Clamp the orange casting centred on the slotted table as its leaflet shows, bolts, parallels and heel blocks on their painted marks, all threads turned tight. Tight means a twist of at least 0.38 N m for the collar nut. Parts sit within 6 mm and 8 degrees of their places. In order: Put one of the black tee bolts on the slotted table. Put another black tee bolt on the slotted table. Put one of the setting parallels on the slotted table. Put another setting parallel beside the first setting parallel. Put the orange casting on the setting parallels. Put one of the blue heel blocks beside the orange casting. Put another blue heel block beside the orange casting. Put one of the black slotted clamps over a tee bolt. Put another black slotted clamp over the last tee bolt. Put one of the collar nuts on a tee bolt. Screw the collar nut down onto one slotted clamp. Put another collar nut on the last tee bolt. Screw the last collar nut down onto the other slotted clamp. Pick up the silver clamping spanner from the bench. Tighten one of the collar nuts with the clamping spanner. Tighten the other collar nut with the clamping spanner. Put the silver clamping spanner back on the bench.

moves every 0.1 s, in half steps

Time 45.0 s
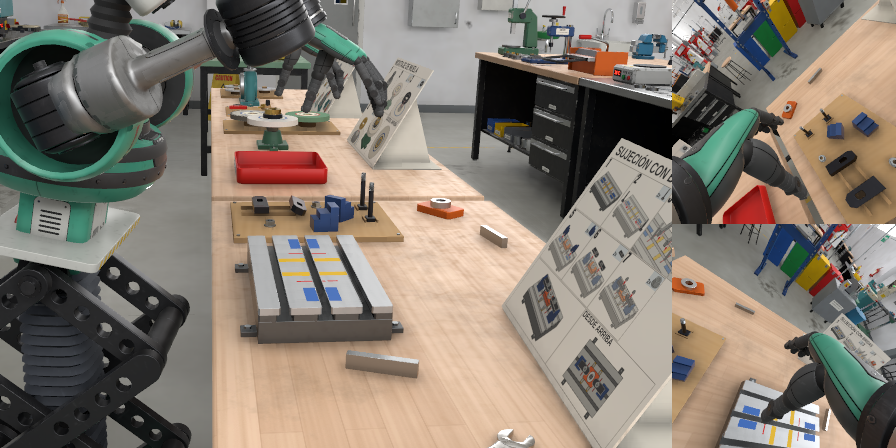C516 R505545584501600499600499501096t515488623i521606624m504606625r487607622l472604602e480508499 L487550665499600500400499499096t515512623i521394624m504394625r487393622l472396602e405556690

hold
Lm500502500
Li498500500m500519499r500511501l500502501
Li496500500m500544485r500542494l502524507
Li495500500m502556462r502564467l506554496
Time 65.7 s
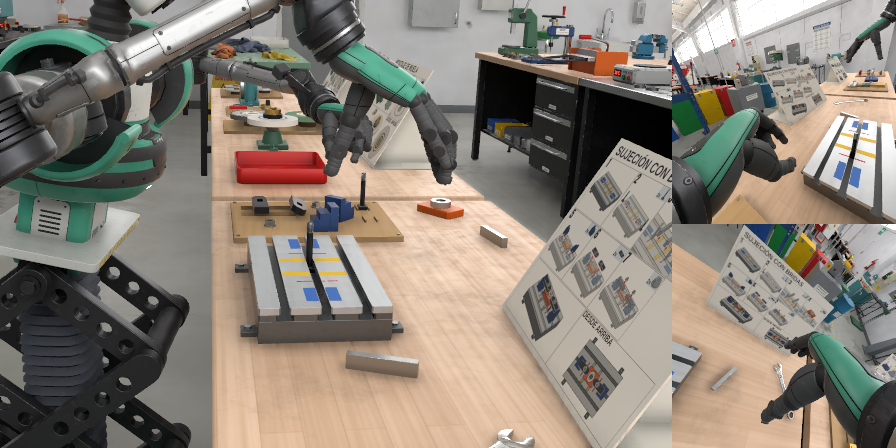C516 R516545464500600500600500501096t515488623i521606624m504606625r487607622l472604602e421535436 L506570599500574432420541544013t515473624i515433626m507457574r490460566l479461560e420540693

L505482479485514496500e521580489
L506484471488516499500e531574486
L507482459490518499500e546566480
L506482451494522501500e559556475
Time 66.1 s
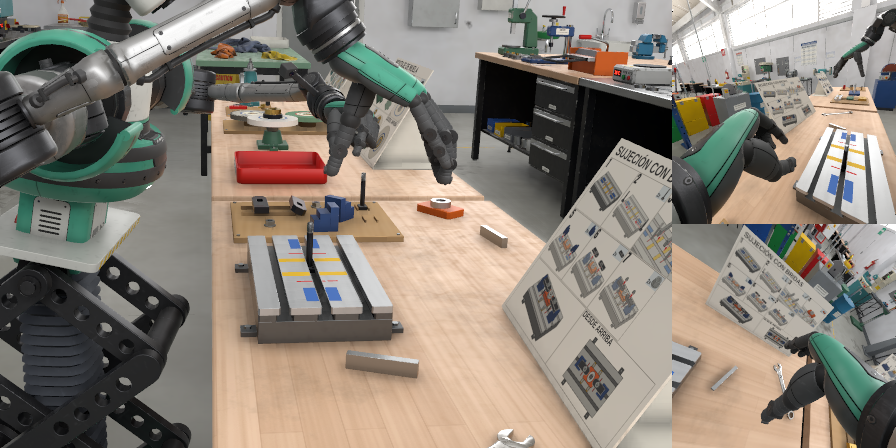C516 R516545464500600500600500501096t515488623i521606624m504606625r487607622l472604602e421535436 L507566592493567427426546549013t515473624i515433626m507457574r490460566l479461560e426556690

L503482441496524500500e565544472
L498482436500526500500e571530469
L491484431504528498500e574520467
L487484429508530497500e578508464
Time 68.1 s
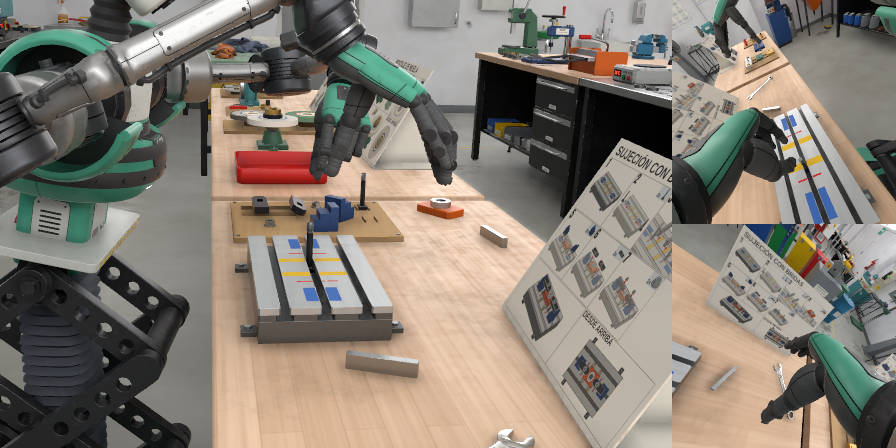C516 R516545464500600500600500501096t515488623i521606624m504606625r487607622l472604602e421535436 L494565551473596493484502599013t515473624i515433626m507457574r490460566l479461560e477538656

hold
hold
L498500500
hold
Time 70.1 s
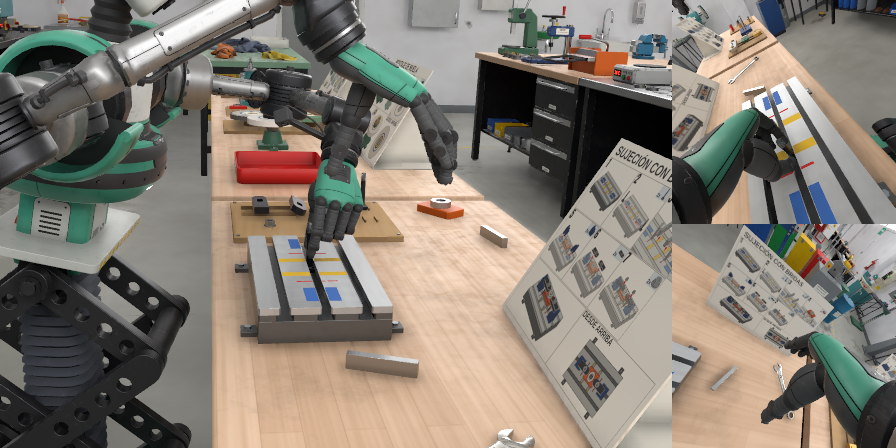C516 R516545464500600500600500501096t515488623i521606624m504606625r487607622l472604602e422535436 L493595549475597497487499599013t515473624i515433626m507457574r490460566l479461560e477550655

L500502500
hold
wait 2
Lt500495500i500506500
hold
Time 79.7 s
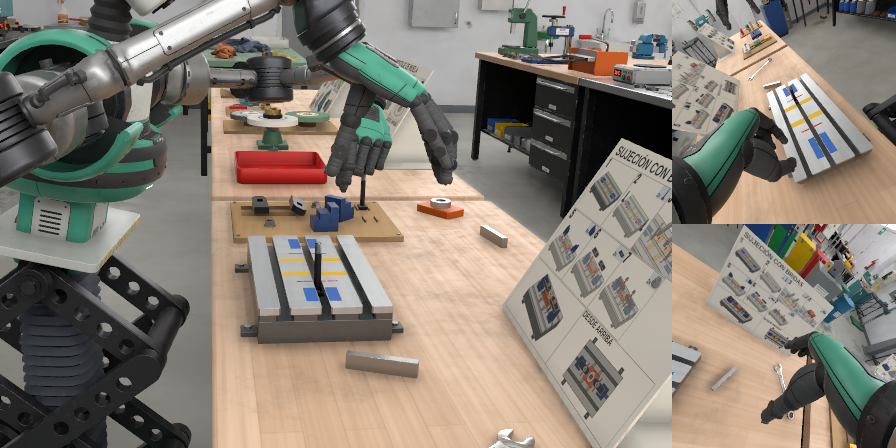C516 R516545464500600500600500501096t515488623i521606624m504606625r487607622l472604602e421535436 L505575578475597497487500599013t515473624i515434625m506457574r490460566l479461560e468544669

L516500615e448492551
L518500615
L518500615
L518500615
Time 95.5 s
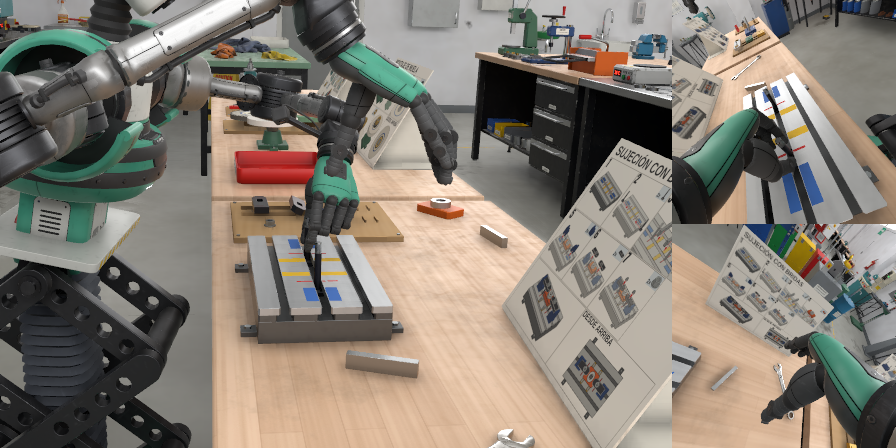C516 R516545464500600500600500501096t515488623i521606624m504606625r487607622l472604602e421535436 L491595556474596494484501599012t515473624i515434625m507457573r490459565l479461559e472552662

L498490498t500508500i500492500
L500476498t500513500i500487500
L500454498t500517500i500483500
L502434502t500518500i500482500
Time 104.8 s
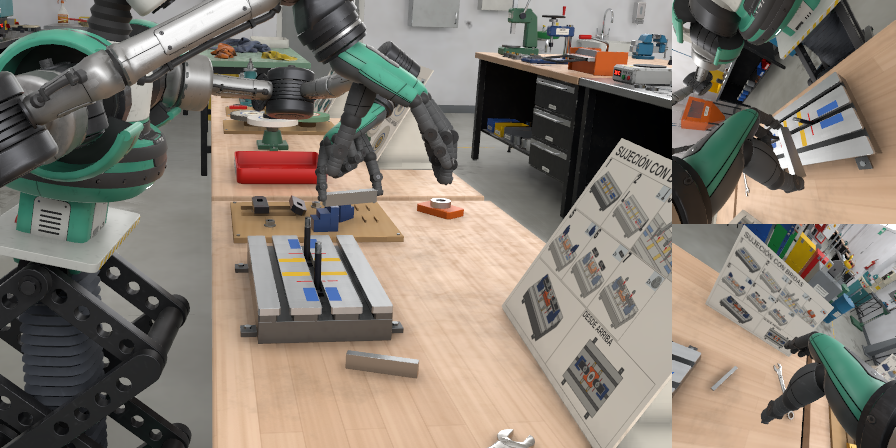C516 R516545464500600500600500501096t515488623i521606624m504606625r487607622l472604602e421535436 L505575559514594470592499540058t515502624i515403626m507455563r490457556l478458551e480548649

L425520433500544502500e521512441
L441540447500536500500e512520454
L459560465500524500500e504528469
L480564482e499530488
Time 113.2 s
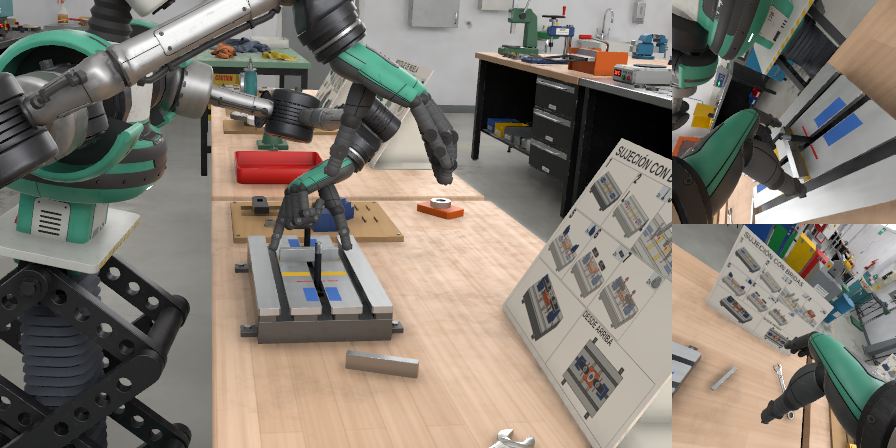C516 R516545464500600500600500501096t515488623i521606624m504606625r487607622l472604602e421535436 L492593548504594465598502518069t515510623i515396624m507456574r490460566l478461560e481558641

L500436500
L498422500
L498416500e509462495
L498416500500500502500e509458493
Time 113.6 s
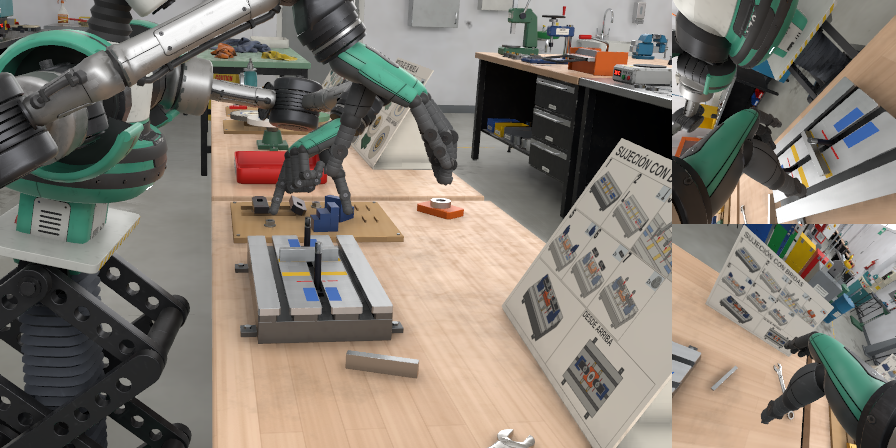C516 R516545464500600500600500501096t515488623i521606624m504606625r487607622l472604602e421535436 L492577548505594465598502518069t515510623i515396624m507456574r490460566l478461560e483552640

L500422500e509462491
L500442500e505476493
L500462500e503482496
L500482500
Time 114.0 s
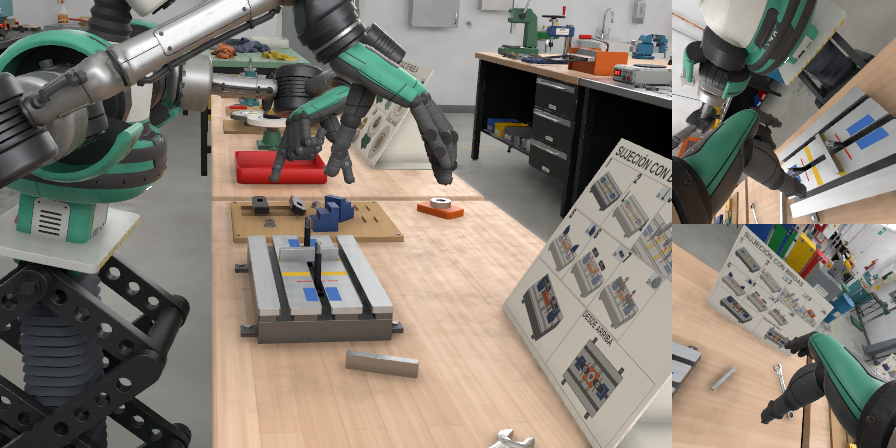C516 R516545464500600500600500501096t515488623i521606624m504606625r487607622l472604602e421535436 L492566548504594465598502518069t515510623i515396624m507456574r490460566l478461560e484546638

hold
hold
L500500500
hold
hold
L500500500
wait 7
B498498493
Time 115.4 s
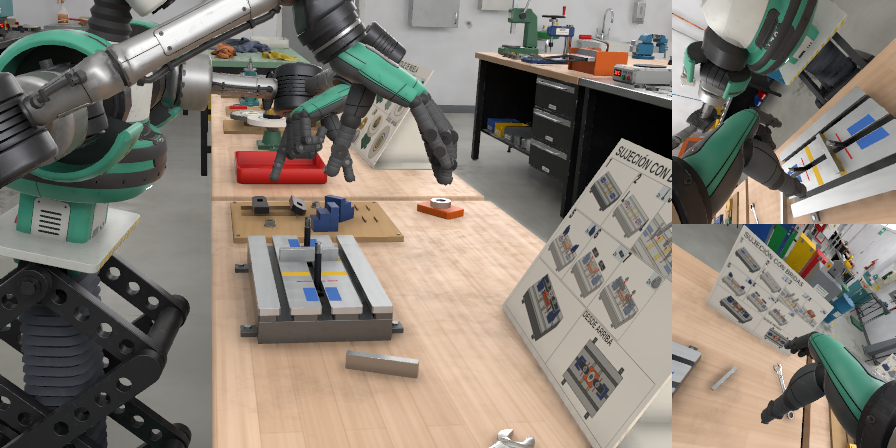C516 R516545464500600500600500501096t515488623i521606624m504606625r487607622l472604602e421535436 L492566548504594465598503518069t515510623i515396624m507456574r490460566l478461560e484546638

B495493479
B490488462
B486483447
B483480435
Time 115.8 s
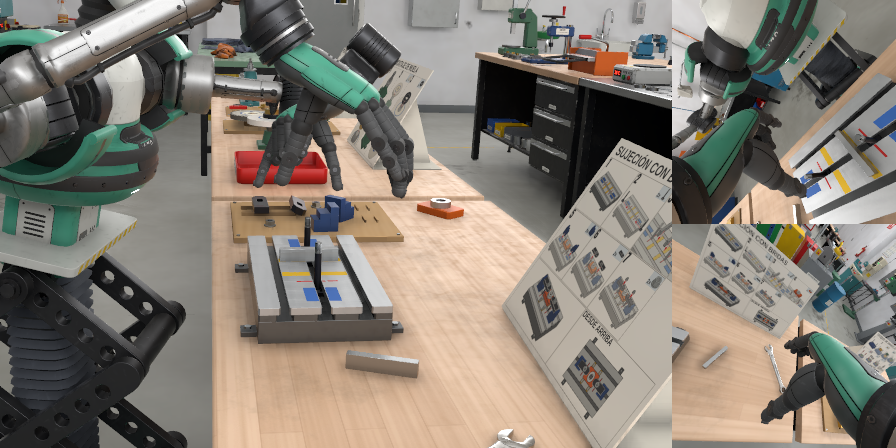C516 R503545450500600500600500492096t515488623i521606624m504606625r487607622l472604602e406535430 L488566536500594465600503509069t515510623i515396624m507456574r490460566l478461560e487546626

B481478428
B481478427
B482479431
B485482440
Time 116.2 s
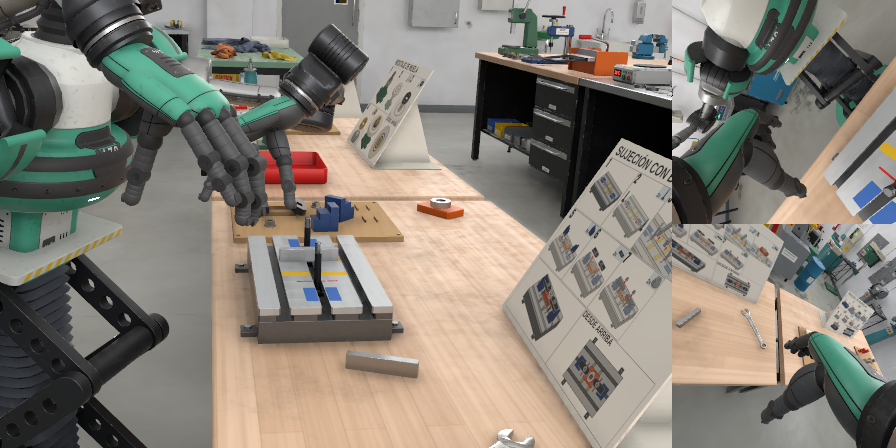C516 R466545420500600500596500470096t515488623i521606624m504606625r487607622l472604602e372535423 L470566507493594466599503487069t515510623i515396624m507456574r490460566l478461560e490546599

B488486454
B493491472
hold
hold
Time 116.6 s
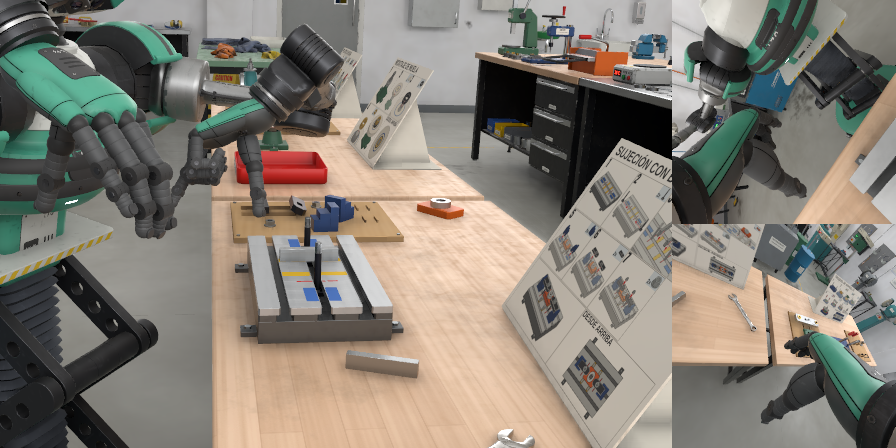C516 R453545413501600500593500464096t515488623i521606624m504606625r487607622l472604602e356535422 L463566500491594467598502480069t515510623i515396624m507456574r490460566l478461560e489546586

hold
hold
hold
hold
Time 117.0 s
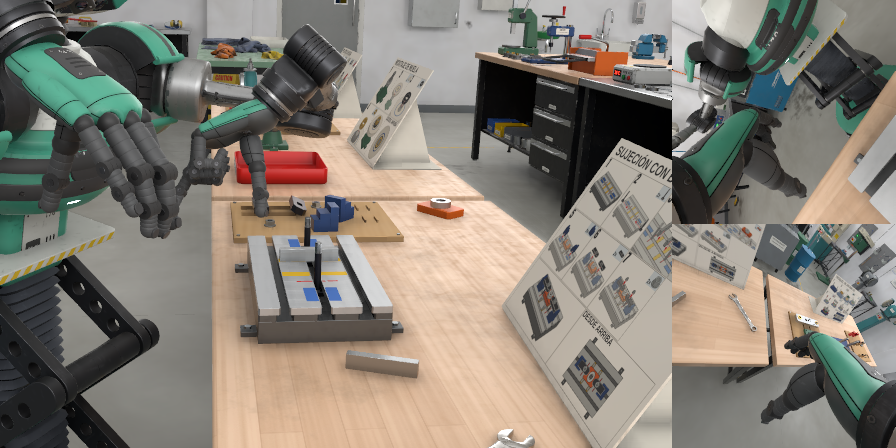C516 R454545413500600500593500464096t515488623i521606624m504606625r487607622l472604602e356535422 L464566500491594466598503480069t515510623i515396624m507456574r490460566l478461560e489546586

hold
hold
hold
hold
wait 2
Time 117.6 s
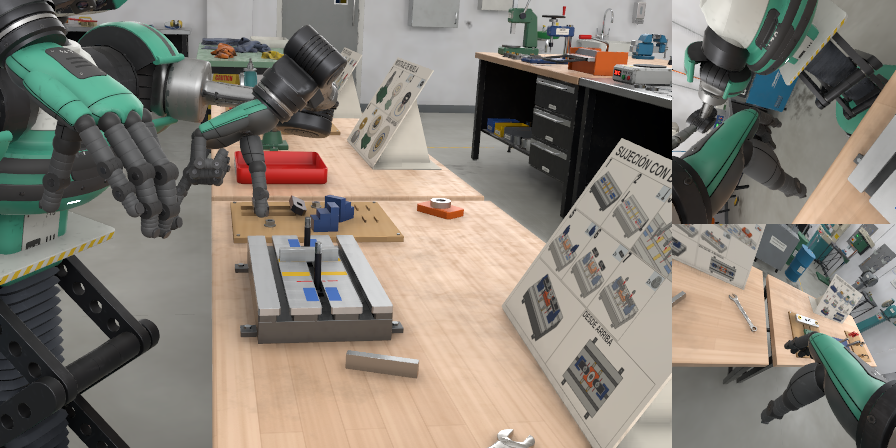C516 R454545413500600500593500464096t515488623i521606624m504606625r487607622l472604602e356535422 L464566500491594466598503480069t515510623i515396624m507456574r490460566l478461560e489546587

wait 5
L504500500500494500500
L508498497500484500500t500501500i500499500
L515498494500470500500
L523498491500456500500
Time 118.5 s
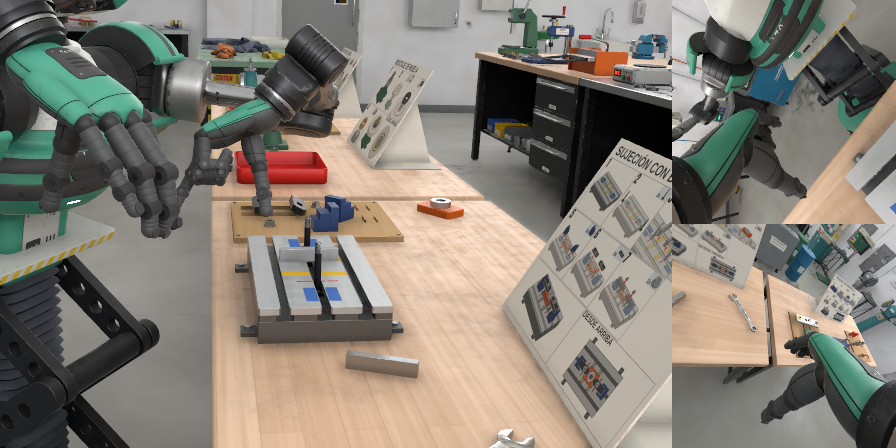C516 R454545413500600500593500464096t515488623i521606624m504606625r487607622l472604602e356535422 L465566499493594466599503487070t515511623i515395624m507456574r490460566l478461560e490546589

L531500488500444500500
L535498486498436500500e502492546
L536498485498434500500e501488544
L536498485498432500500e499484542
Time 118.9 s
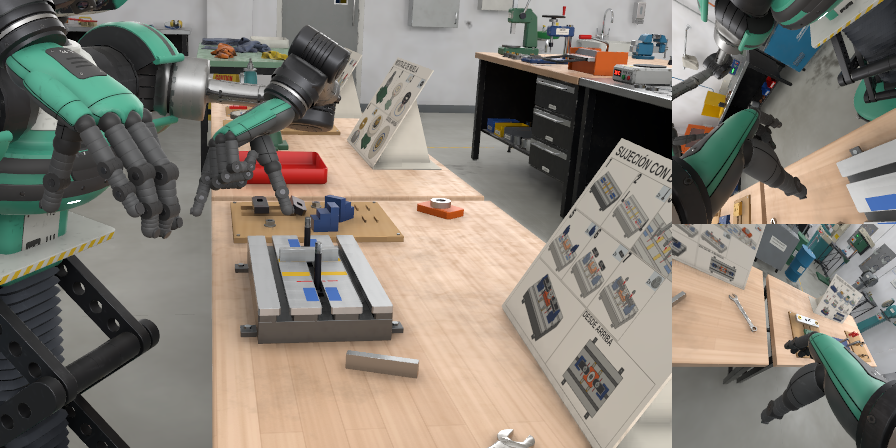C516 R454545413500600500593500464096t515488623i521606624m504606625r487607622l472604602e356535422 L473566496509594466595503532070t515511623i515396624m507456574r490460566l478461560e490545597

L536498483498432500500
L536496483498432500500
L536498483500432500500
L536498481500432500500
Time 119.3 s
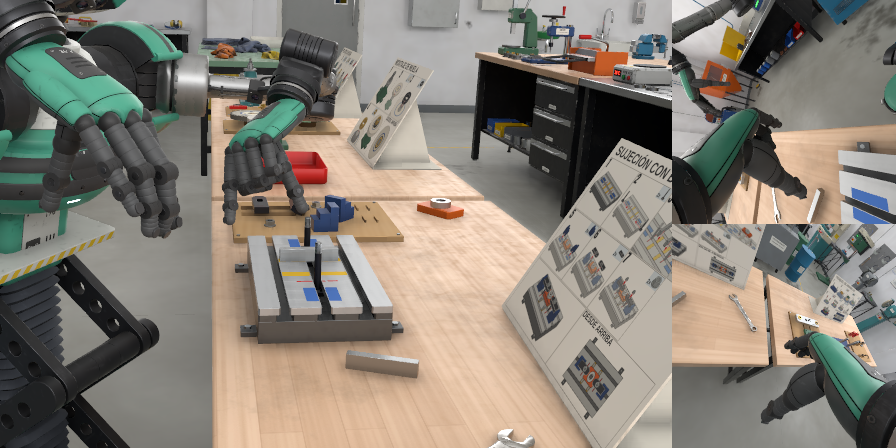C516 R454545413500600500593500464096t515488623i521606624m504606625r487607622l472604602e356535422 L480566493523594474570503572070t515511623i515396624m507456574r490460566l478461560e490541602

L536498481498432500500e500468504
L536498481498432500500e500464498
L538498481500432500500
L538498481500432500500
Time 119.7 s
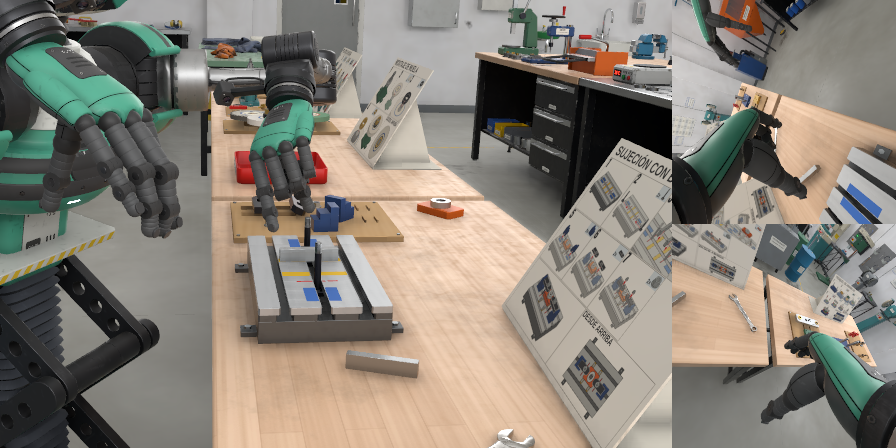C516 R454545413500600500593500464096t515488623i521606624m504606625r487607622l472604602e356535422 L488566489531594487530503595070t515511623i515396624m507456574r490460566l478461560e490535601

L538500481500432500500
L540498479500432500500
L540498479502432500500
L540498481502432500500
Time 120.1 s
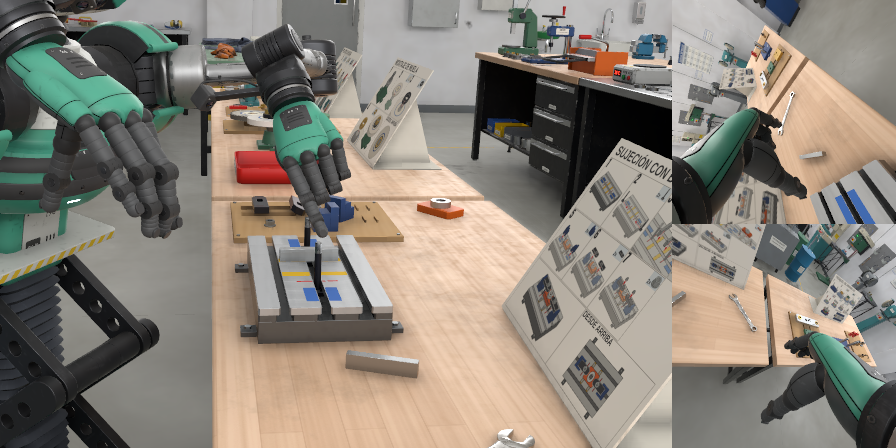C516 R454545413500600500593500464096t515488623i521606624m504606625r487607622l472604602e356535422 L496566486533594503483503599070t515511623i515396624m507456574r490460566l478461560e490531593

L540498481502432500500e492474434
L542498481502430500500e487474429
L542500481502430500500e482478424
L542500481502432500500
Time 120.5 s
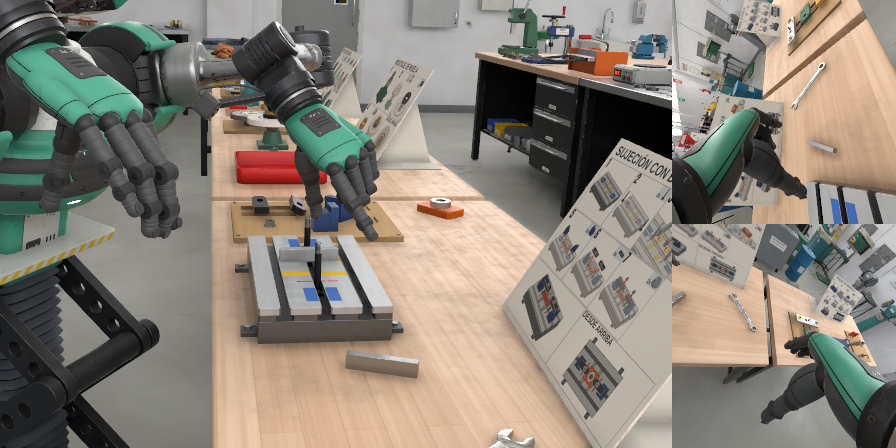C516 R454545413500600500593500464096t515488623i521606624m504606625r487607622l472604602e356535422 L503566483528595517445502583070t515511623i515396624m507456574r490460566l478461560e487527579

L542504483502432500500
L542510483502432500500
L540530483502434500500
L536550485504440500500
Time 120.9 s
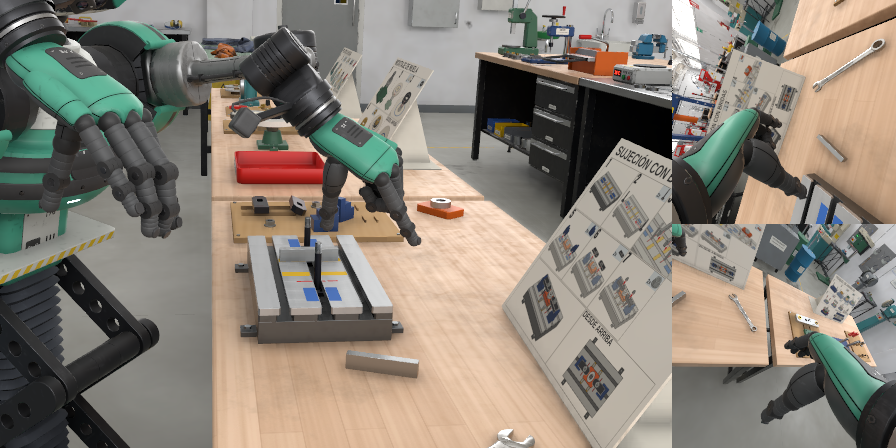C516 R454545413500600500593500464096t515488623i521606624m504606625r487607622l472604602e356535422 L512569479515595529410500545070t515511623i515396624m507456574r490460566l478461560e482527563

L525572491502458500500
L514586496502478500500e486538467
L506592499e497544488
L502586500e499554494
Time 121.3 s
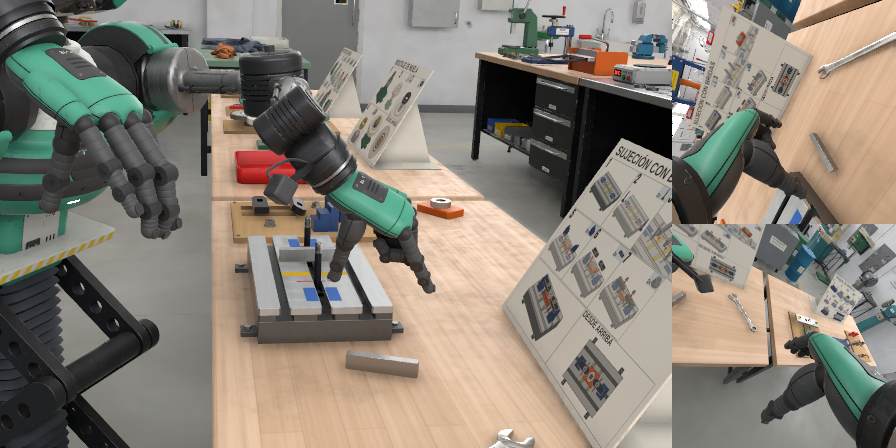C516 R454545413500600500593500464096t515488623i521606624m504606625r487607622l472604602e356535422 L516584478509594533403500526070t515511623i515396624m507456574r490460566l478461560e478535555

L500574500
L498560502
L498540502
L500524502
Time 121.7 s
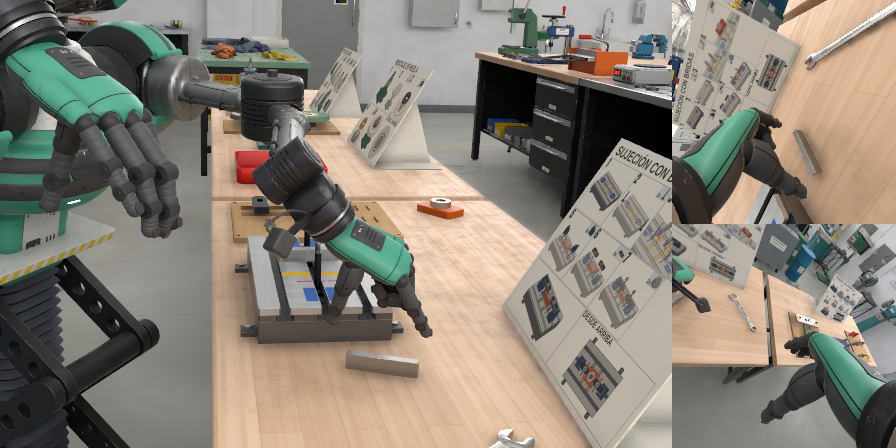C516 R454545413500600500593500464096t515488623i521606624m504606625r487607622l472604602e356535422 L516597478509594533403500526070t515511623i515397624m507456574r490460566l478461560e478543555

L500510500
hold
L500500500
L500500500
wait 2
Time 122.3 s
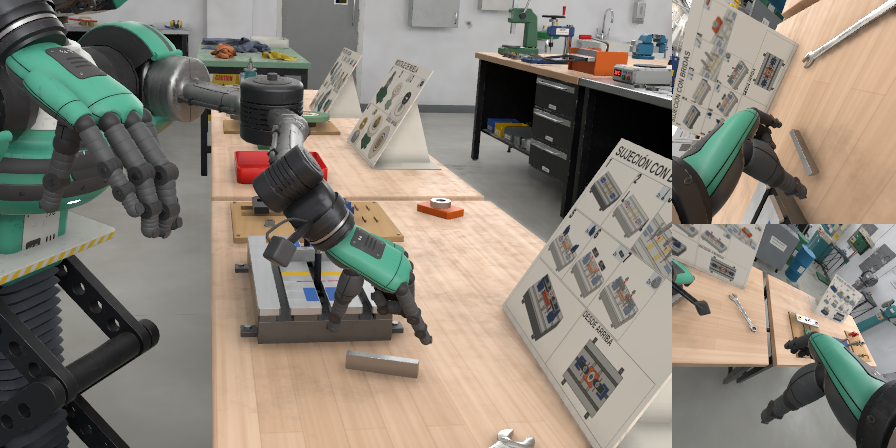C516 R454545413500600500593500464096t515488623i521606624m504606625r487607622l472604602e356535422 L516599478509594532403500526070t515511623i515397624m507456574r490460566l478461560e478543554

hold
hold
L498498500
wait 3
L502504500502498500500
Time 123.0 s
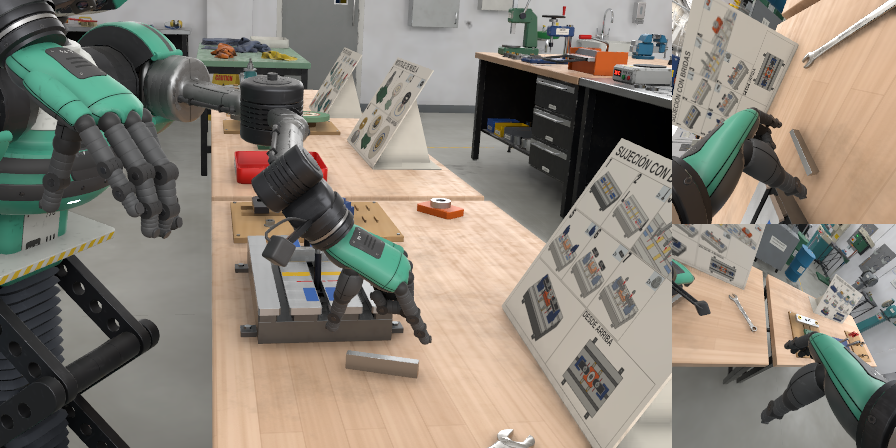C516 R454545413500600500593500464096t515488623i521606624m504606625r487607622l472604602e356535422 L515598478509594532403500526070t515511623i515397624m507456574r490460566l478461560e478543555

L504512500
L504526500504498501500e489526489
L504534500504498501500e488530487
L502534500
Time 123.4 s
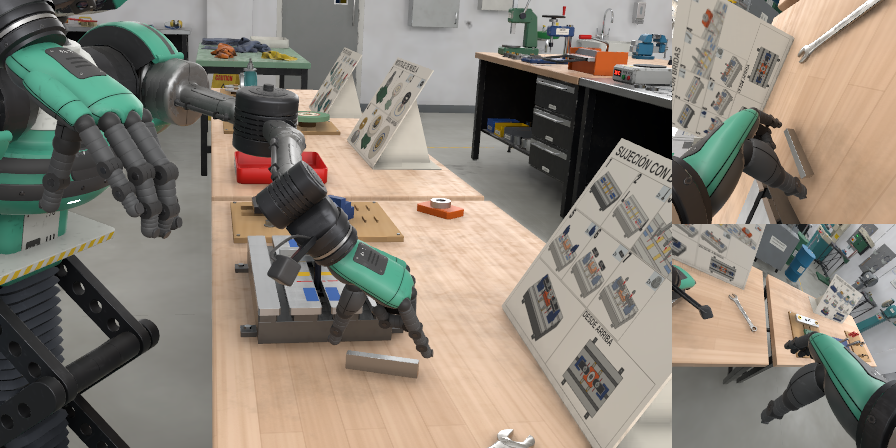C516 R454545413500600500593500464096t515488623i521606624m504606625r487607622l472604602e356535422 L516604478507593535403499524070t515511623i515397624m507456574r490460566l478461560e476547552

L500528500
L500518502
L500512502
hold
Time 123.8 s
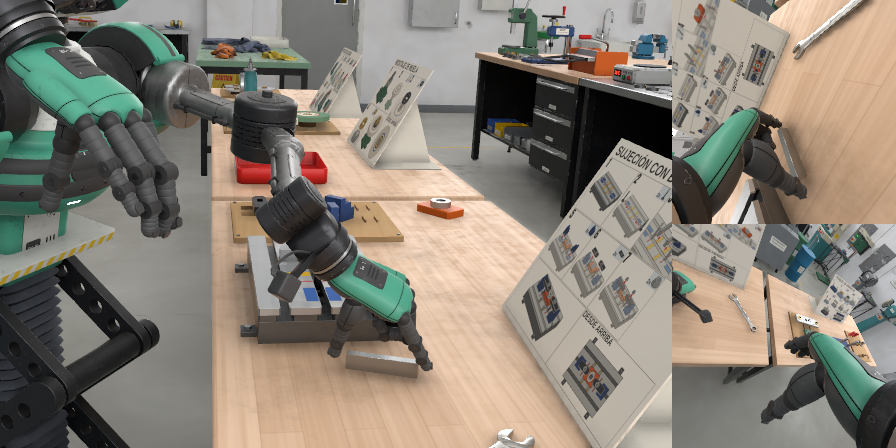C516 R454545413500600500593500464096t515488623i521606624m504606625r487607622l472604602e356535422 L516607478508593535403499524070t515511623i515397624m507456574r490460566l478461560e475549552

L500502500
hold
hold
Lt500491501i500505501
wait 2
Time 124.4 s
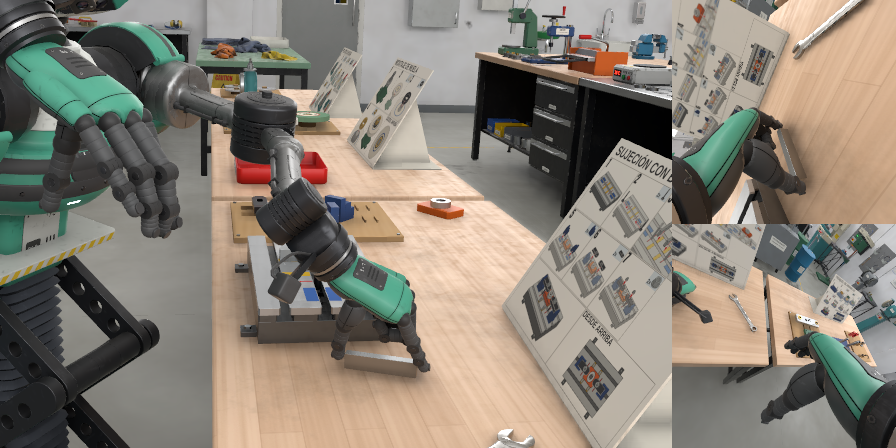C516 R454545413500600500593500464096t515488623i521606624m504606625r487607622l472604602e356535422 L516607478508593535403499524064t515507624i515400625m507456574r490460566l478461560e475550552

Lt500497501i500499500
Lt500490502i500506501m500500498r500500498l501499498
Lt500482502i500513502m500500497r500500497
Lt500481502i500516502l501499497
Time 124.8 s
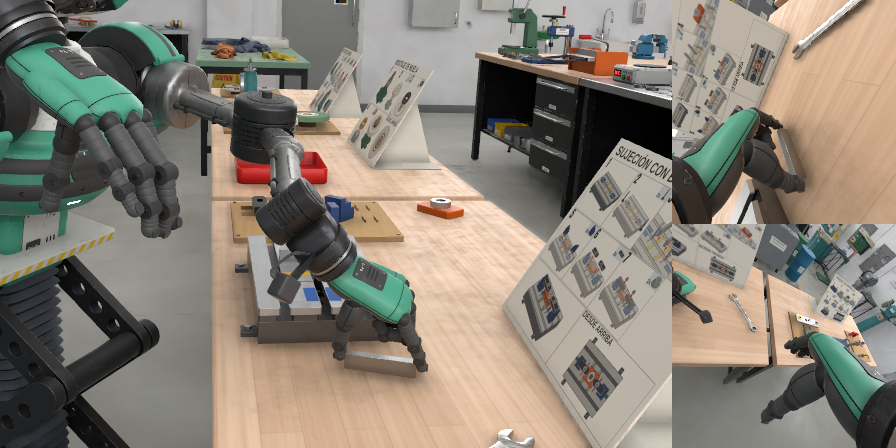C516 R454545413500600500593500464096t515488623i521606624m504606625r487607622l472604602e356535422 L516607478508593535403499525060t515504625i515402626m507456573r490460565l479461559e475550552

Lt500481501i500517502m500500497r500500497
Lm500500497r500500497l500500498
Lm500500497r500500497l500500498
Lm500500497r500500497l500500498
hold
L500488500m500500497r500499497l500499498
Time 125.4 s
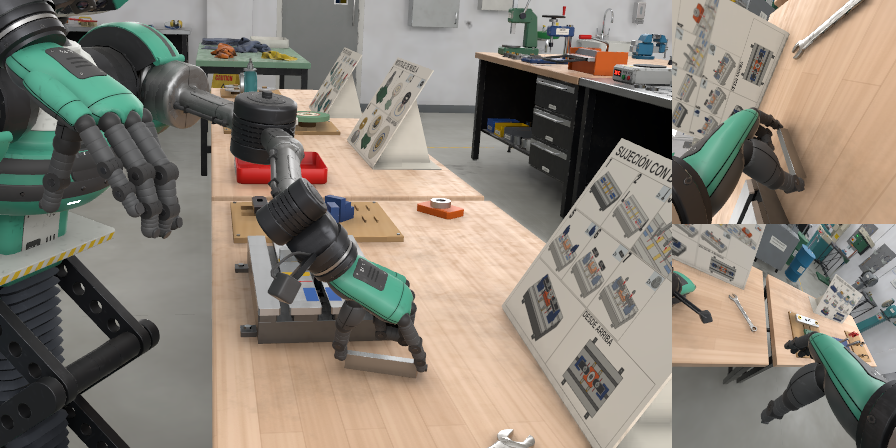C516 R454545413500600500593500464096t515488623i521606624m504606625r487607622l472604602e356535422 L516607478508593535403499524058t515503624i515403626m507456567r490460560l479460554e475550552

L500474500
L500452500m500500497r500499498l500499498
L500432498
L500418498m500499498r500499498l500499498
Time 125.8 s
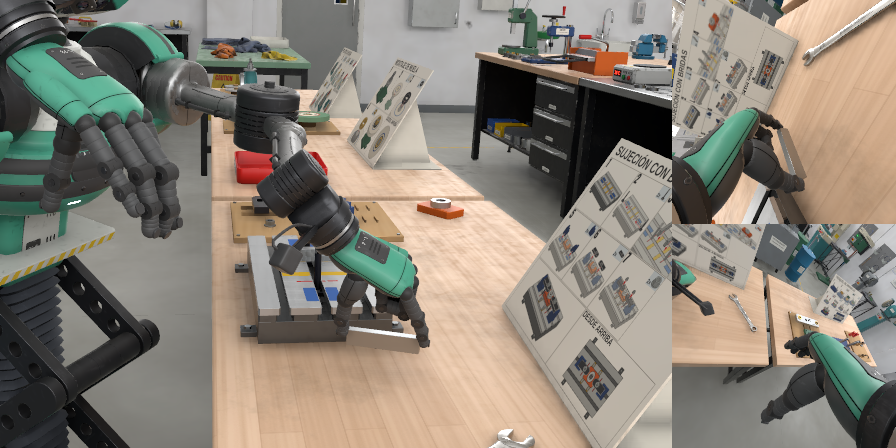C516 R454545413500600500593500464096t515488623i521606624m504606625r487607622l472604602e356535422 L517597477508593535403499524058t515503624i515403626m507456564r490459557l478459552e476546552

L498414498
L497414504
L495414511500498500500r499498499e507456509
L486426532500492500500e516456530
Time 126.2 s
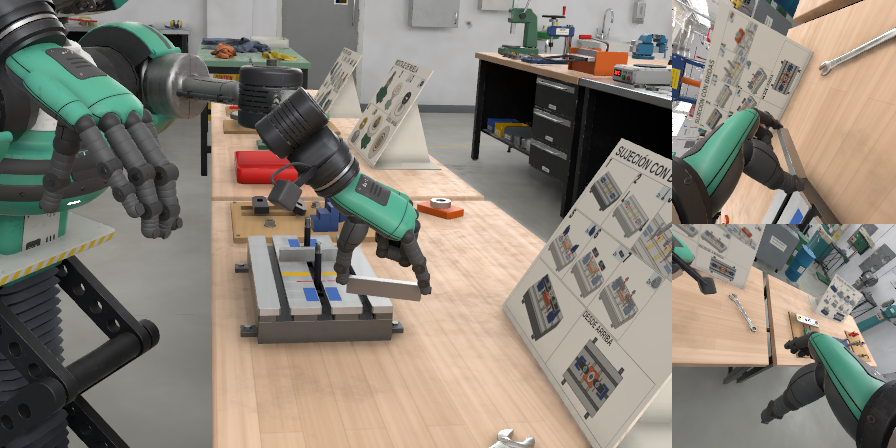C516 R454545413500600500593500464096t515488623i521606624m504606625r487607622l472604602e356535422 L516581479508593535403499524059t515503624i515403626m507455563r490458556l478458551e477538553

L477438555500488500500e526454547
L466460581500484500500e535462570
L459480596500480502500e536466578
L456494604500478502500e528452581
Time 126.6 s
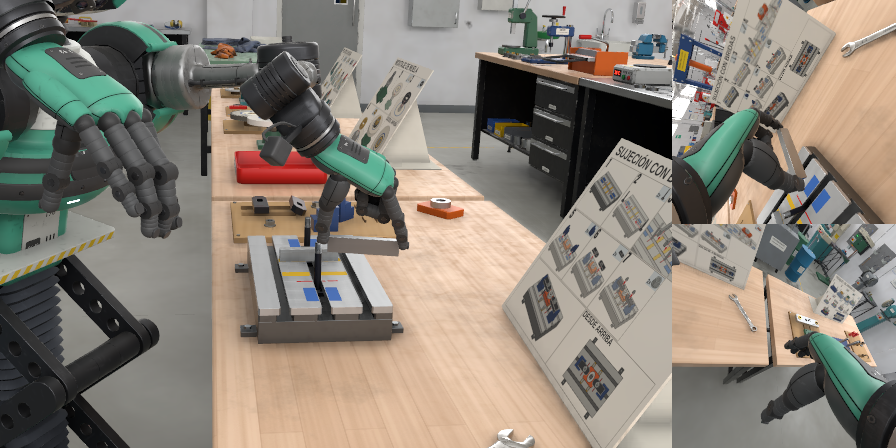C516 R454545413500600500593500464096t515488623i521606624m504606625r487607622l472604602e356535422 L509574495504594535401500512059t515503624i515403626m507455563r490457555l478458551e483530566

L456496604502476502500e518442578
L456494604502476502500e507434576
L454500604502478502500e499432571
L456504602500478502500e488428568
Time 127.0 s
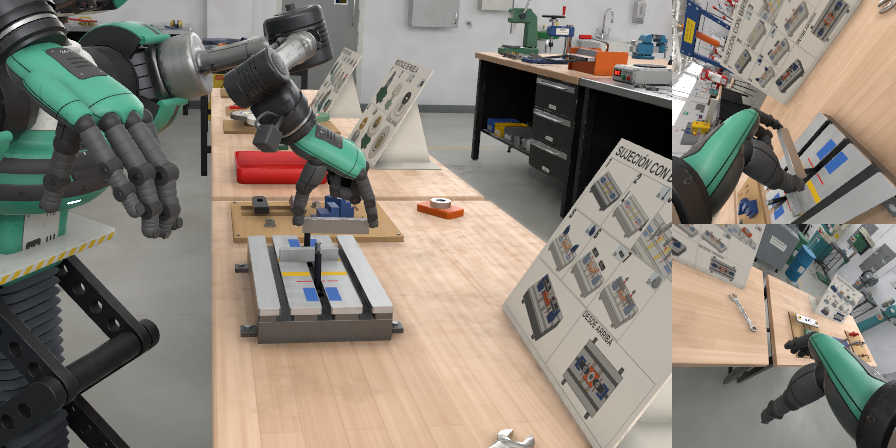C516 R454545413500600500593500464096t515488623i521606624m504606625r487607622l472604602e356535422 L501574516500593535400500498059t515503624i515403626m507455563r490457555l478458551e486518582

L457516596500478502500e483432559
L467544575502482504500e487456540
L480556551502488502500e492478517
L489566528e502504502
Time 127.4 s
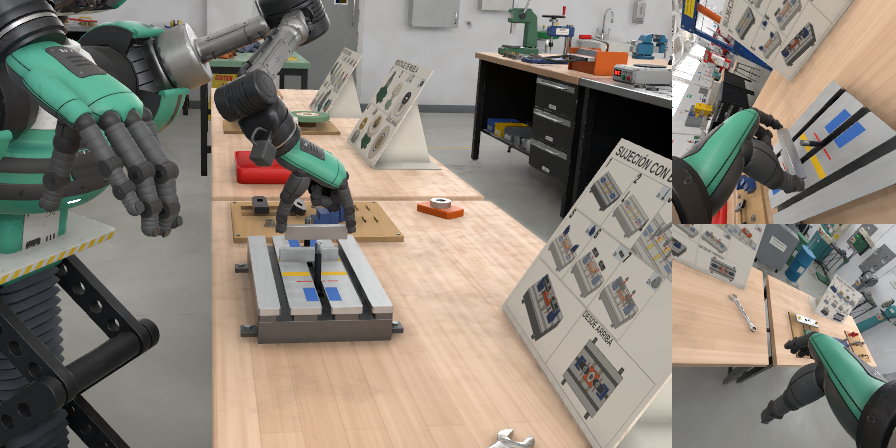C516 R454545413500600500593500464096t515488623i521606624m504606625r487607622l472604602e356535422 L495583530495593536401500487059t515503624i515403626m507455563r490457555l478458551e484509591

L496556513
L498538502
L498522500
L500510500
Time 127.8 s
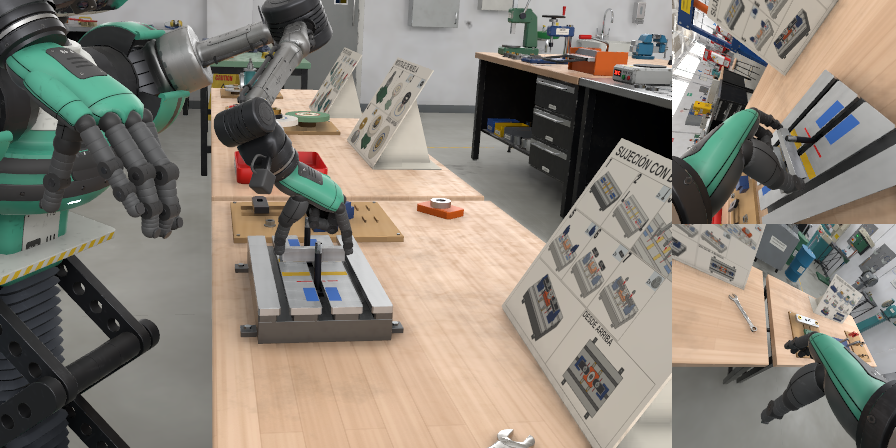C516 R454545413500600500593500464096t515488623i521606624m504606625r487607622l472604602e356535422 L495590531495593536401500487059t515503624i515403626m507455563r490457555l478458551e485512589

hold
hold
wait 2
L500502500
L500506502
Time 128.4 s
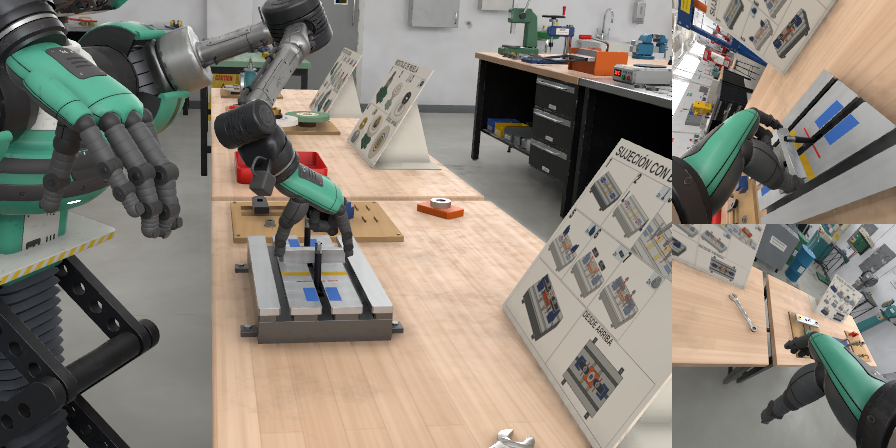C516 R454545413500600500593500464096t515488623i521606624m504606625r487607622l472604602e356535422 L495590531495593536401500487059t515503624i515403626m507455563r490457555l478458551e485512589

L500512504
L500516504502500502500
L500516504
L500512504
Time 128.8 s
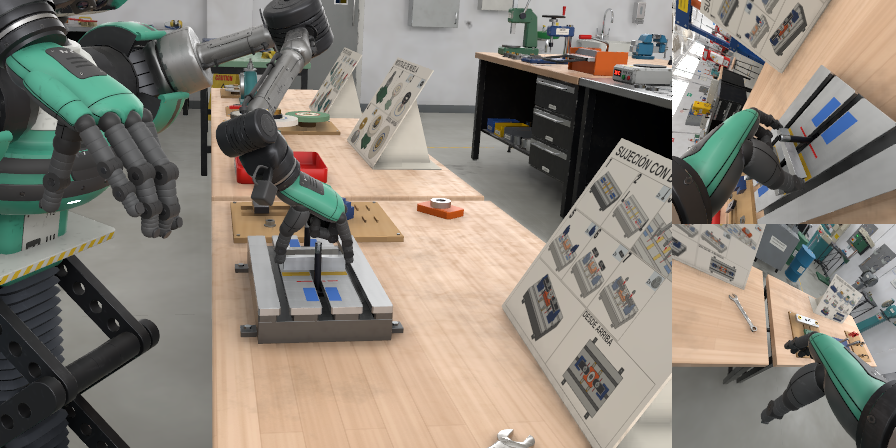C516 R454545413500600500593500464096t515488623i521606624m504606625r487607622l472604602e356535422 L495593532494593537401499487059t515503624i515403626m507455563r490457555l478458551e485514589

L500510502
L500508502
L500506500
L500504500
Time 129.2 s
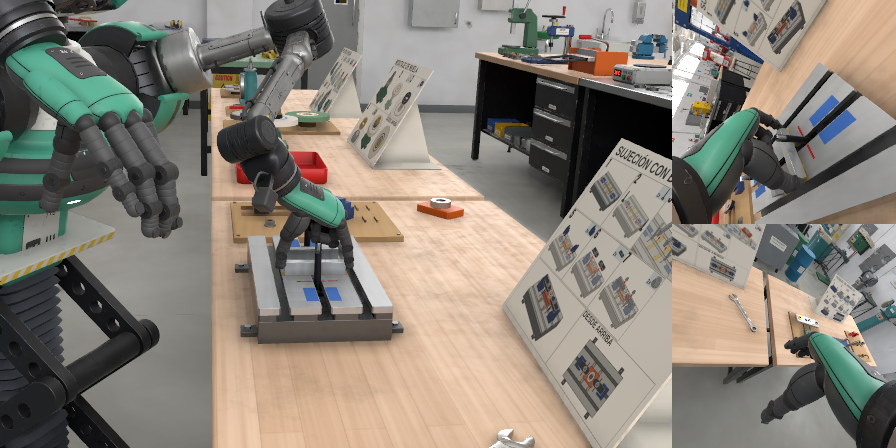C516 R454545413500600500593500464096t515488623i521606624m504606625r487607622l472604602e356535422 L495595532494593537401499487059t515503624i515403626m507455563r490457555l478458551e486515589

hold
hold
L500498500
hold
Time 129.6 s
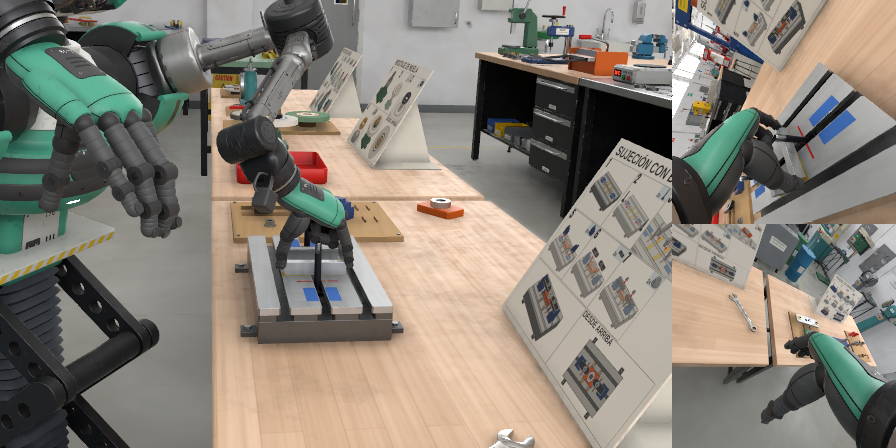C516 R454545413500600500593500464096t515488623i521606624m504606625r487607622l472604602e356535422 L495595532494593537401499487058t514502624i514403626m507455563r490457555l478458551e486515589

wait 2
Lt500489501i501510502
Lt500498500i500502500
L500500500t500501500i500499500
Lt500502500i500499500
Lt500502500i500498500
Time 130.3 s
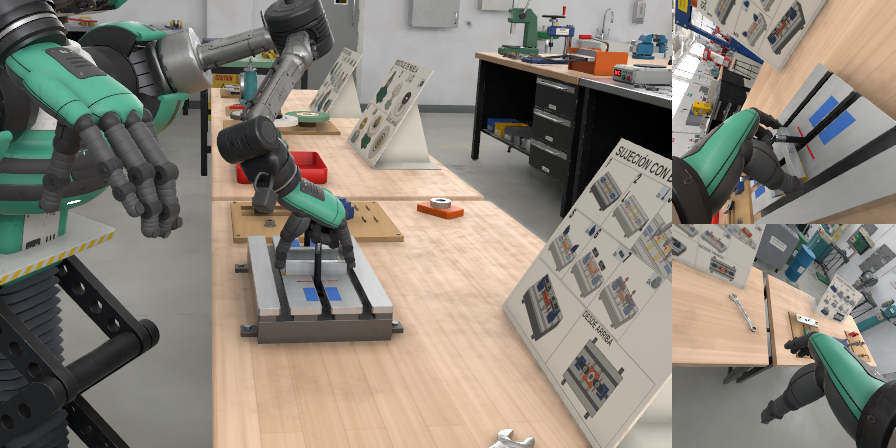C516 R454545413500600500593500464096t515488623i521606624m504606625r487607622l472604602e356535422 L496595532494593537401499487062t514505624i514400626m507455563r490457555l478458551e486515589

Lt500502501i500499500
Lt500505500i500496499m500501503r500502502l500501502
Li501495498m500501507r500501504l500501503
Lt501503499i501495498m500502507r500502507l501502506
